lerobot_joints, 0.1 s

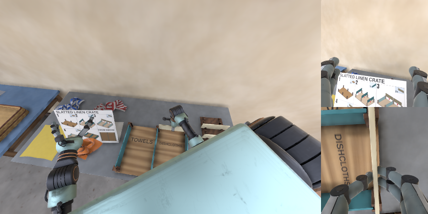R joints -5 5 97 4 -90 33, 396 -268 125, 3 -2 -100, 84 -54 4, 3, tips 0 -9 145, 12 11 147, -12 11 146. L joints -25 15 128 1 -15 92, 509 250 434, 99 -11 -5, -11 -98 -17, 126, tips 0 75 145, 12 -74 147, -12 -74 147. Torso joints 931. Base. Head -25 55. Camera 116 -30 903, 52 -24 -82, -42 -91 0
{"right_j1.pos": -5.1, "right_j2.pos": 4.9, "right_j3.pos": 96.8, "right_j4.pos": 3.9, "right_j5.pos": -89.8, "right_j6.pos": 33.4, "right_grip.pos": 2, "right_thumb_x.pos": 0.0, "right_thumb_y.pos": -9.0, "right_thumb_z.pos": 145.5, "right_index_x.pos": 11.5, "right_index_y.pos": 10.6, "right_index_z.pos": 146.6, "right_middle_x.pos": -11.5, "right_middle_y.pos": 10.7, "right_middle_z.pos": 146.2, "left_j1.pos": -25.4, "left_j2.pos": 14.6, "left_j3.pos": 128.4, "left_j4.pos": 1.4, "left_j5.pos": -14.9, "left_j6.pos": 92.3, "left_grip.pos": 100, "left_thumb_x.pos": 0.0, "left_thumb_y.pos": 75.1, "left_thumb_z.pos": 145.4, "left_index_x.pos": 11.5, "left_index_y.pos": -74.1, "left_index_z.pos": 146.5, "left_middle_x.pos": -11.5, "left_middle_y.pos": -74.1, "left_middle_z.pos": 146.5, "t1.pos": 931.5, "forward.pos": 0.0, "left.pos": 0.0, "turn_left.pos": 0.0, "pan.pos": -25.0, "tilt.pos": 54.9}

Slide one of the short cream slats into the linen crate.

{"right_j1.pos": -5.1, "right_j2.pos": 4.8, "right_j3.pos": 94.9, "right_j4.pos": 3.8, "right_j5.pos": -87.9, "right_j6.pos": 33.2, "right_grip.pos": 0, "right_thumb_x.pos": 0.0, "right_thumb_y.pos": 6.2, "right_thumb_z.pos": 138.4, "right_index_x.pos": 11.5, "right_index_y.pos": -1.4, "right_index_z.pos": 141.6, "right_middle_x.pos": -11.5, "right_middle_y.pos": -1.9, "right_middle_z.pos": 140.5, "left_j1.pos": -25.4, "left_j2.pos": 14.6, "left_j3.pos": 128.5, "left_j4.pos": 1.3, "left_j5.pos": -14.9, "left_j6.pos": 92.3, "left_grip.pos": 100, "left_thumb_x.pos": 0.0, "left_thumb_y.pos": 75.2, "left_thumb_z.pos": 145.4, "left_index_x.pos": 11.5, "left_index_y.pos": -74.1, "left_index_z.pos": 146.5, "left_middle_x.pos": -11.5, "left_middle_y.pos": -74.1, "left_middle_z.pos": 146.5, "t1.pos": 931.5, "forward.pos": -0.1, "left.pos": 0.2, "turn_left.pos": 0.0, "pan.pos": -24.9, "tilt.pos": 54.9}
